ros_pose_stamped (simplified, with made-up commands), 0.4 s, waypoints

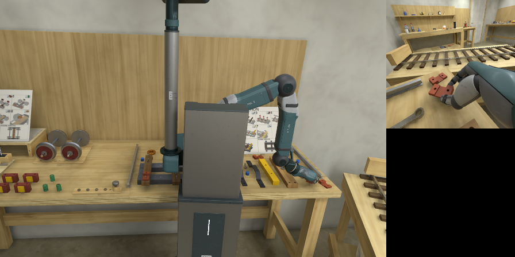R 125 -526 37, 54 -45 -71, -64 -77 0, 14, tips 15 27 124, 15 67 125, 7 44 66. Base. Camera -1102 87 781, 93 0 -37, 1 -100 4
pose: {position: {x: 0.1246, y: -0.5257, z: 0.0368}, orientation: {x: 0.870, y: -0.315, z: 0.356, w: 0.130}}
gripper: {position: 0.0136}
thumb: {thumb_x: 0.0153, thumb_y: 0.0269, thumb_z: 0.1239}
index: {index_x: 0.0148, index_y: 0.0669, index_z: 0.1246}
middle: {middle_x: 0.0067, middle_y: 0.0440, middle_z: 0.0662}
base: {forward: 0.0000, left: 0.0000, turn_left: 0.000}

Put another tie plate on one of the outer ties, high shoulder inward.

pose: {position: {x: 0.2043, y: -0.5096, z: 0.0807}, orientation: {x: 0.891, y: -0.250, z: 0.365, w: 0.101}}
gripper: {position: 0.0008}
thumb: {thumb_x: 0.0194, thumb_y: 0.0617, thumb_z: 0.1088}
index: {index_x: 0.0216, index_y: 0.0331, index_z: 0.1090}
middle: {middle_x: 0.0067, middle_y: 0.0445, middle_z: 0.0635}
base: {forward: 0.0000, left: 0.0000, turn_left: 0.001}
